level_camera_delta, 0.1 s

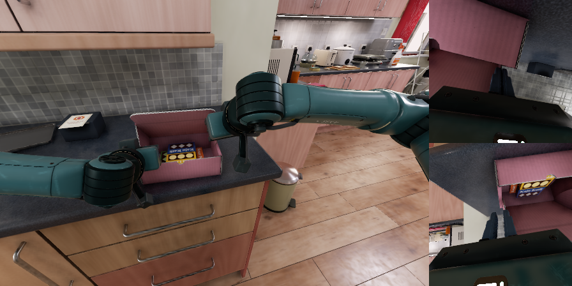R 22 217 373, -19 67 72, -96 4 -29, 14. L -196 265 366, -18 39 90, -98 3 -21, 2. Base. Camera 356, 0 55 84, 100 0 0

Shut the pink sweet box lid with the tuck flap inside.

R521497502497484492500 L500501500500500500498 B500500500
